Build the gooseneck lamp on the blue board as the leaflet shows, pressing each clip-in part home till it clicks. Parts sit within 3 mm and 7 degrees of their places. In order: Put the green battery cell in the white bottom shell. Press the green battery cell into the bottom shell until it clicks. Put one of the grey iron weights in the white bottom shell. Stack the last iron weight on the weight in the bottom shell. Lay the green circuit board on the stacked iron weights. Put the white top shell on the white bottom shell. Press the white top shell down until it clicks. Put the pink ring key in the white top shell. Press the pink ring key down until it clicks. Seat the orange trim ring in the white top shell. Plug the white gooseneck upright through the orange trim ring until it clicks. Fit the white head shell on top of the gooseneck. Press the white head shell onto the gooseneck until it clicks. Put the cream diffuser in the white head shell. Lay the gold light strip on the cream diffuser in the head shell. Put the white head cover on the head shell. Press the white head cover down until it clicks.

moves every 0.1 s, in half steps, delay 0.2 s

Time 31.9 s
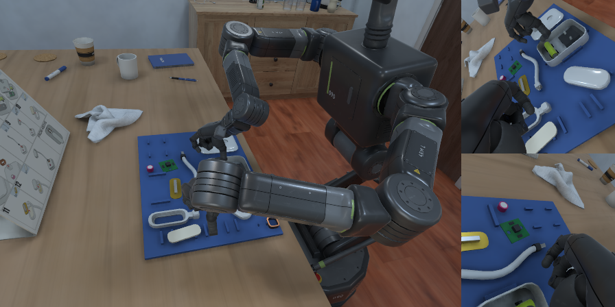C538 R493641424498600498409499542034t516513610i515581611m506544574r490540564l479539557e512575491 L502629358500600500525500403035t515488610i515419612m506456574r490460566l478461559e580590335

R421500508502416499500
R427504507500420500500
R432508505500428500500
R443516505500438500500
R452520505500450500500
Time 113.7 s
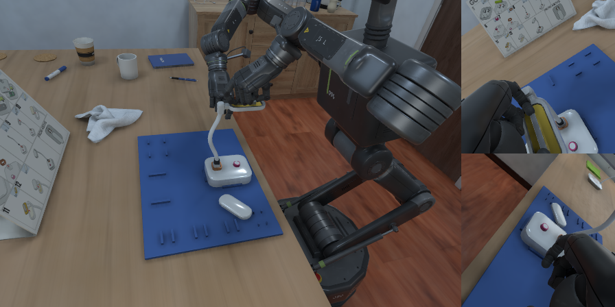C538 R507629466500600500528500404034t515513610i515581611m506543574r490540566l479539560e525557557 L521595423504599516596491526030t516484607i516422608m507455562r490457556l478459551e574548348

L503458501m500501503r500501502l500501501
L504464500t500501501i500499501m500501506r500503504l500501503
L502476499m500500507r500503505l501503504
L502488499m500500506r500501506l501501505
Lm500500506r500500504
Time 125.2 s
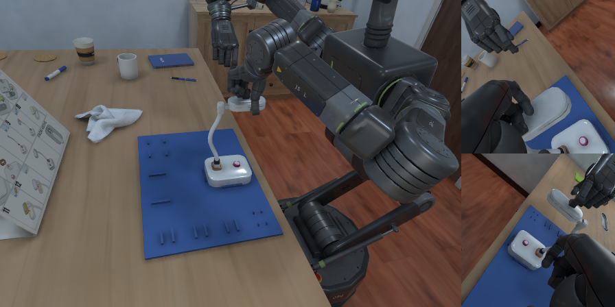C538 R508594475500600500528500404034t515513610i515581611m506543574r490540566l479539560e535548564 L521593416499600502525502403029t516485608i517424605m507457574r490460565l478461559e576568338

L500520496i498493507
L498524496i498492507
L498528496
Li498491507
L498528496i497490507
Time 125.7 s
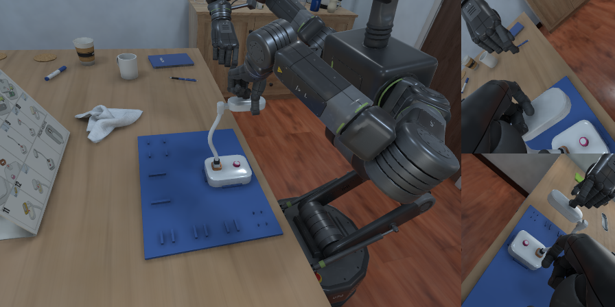C538 R508594475500600500528500404034t515513610i515581611m506543574r490540566l479539560e535548564 L521593416499600502525503403029t516485608i516424606m507457574r490460565l478461559e576569338

hold
L498530496
Li497489507
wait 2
L498518496
L501506497
L501498497i497489506
L502492499
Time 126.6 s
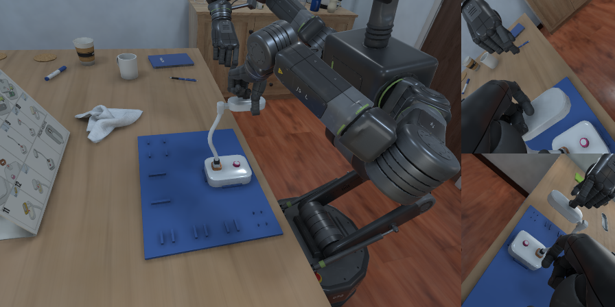C538 R508594475500600500528500404034t515513610i515581611m506543574r490540566l479539560e535548564 L522592416499600503525503403030t516485608i516422608m507457574r490460565l478461559e576569338

L501480502
L502466499i499495501
L505446487i501503498l500500501
L512436473i502508496
L515438463i502508496e517476495
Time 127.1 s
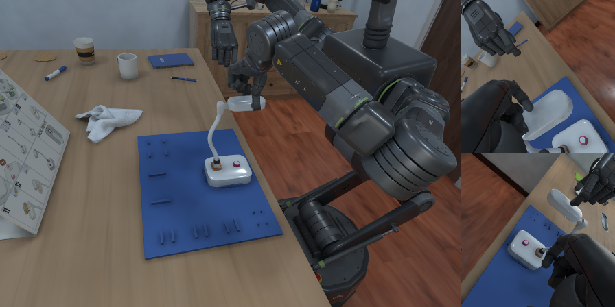C538 R507594475500600500528500404034t515513610i515581611m506543574r490540566l479539560e535548564 L521587415500600500525500403035t516485608i514412613m507457574r490460565l478461559e576565340

L514448461e521476493
L510462467i500502499e514484496
L509472475r500500501l501500500
L505486487
hold
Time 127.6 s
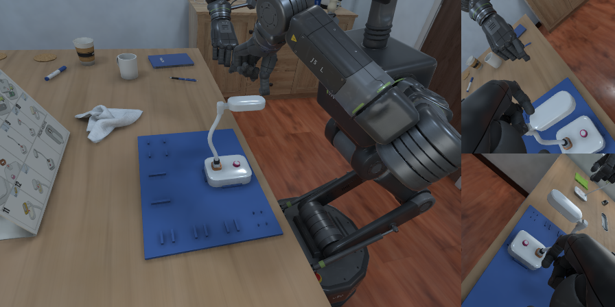C538 R507594475500600500528500404034t515513610i515581611m506543574r490540566l479539560e536548564 L524575407500600500525500403031t516485608i516421608m507457574r490460566l478461560e579561338

hold
hold
hold
hold
hold
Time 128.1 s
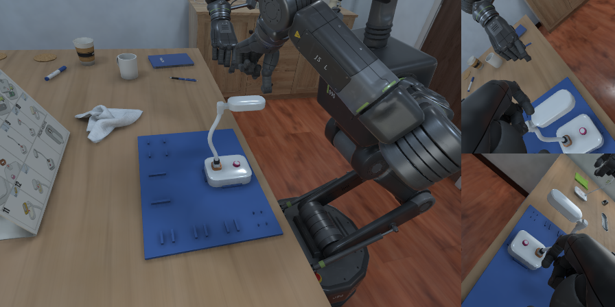C538 R507594475500600500528500404034t515513610i515581611m506543574r490540566l479539560e535548564 L524574406500600500525500403031t516485608i516421608m507457574r490460566l479461560e580561338

hold
hold
hold
hold
hold
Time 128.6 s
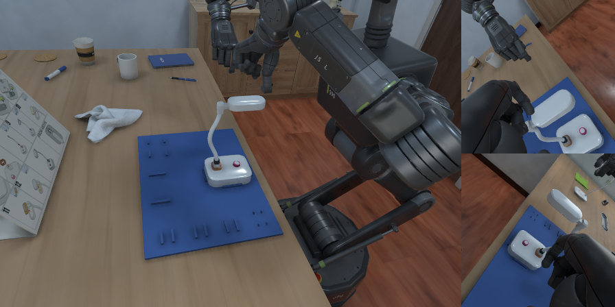C538 R507594475500600500528500404034t515513610i515581611m506543574r490540566l479539560e535548564 L524574406500600500525500403031t516485608i516421608m507457574r490460566l479461560e580561338

done
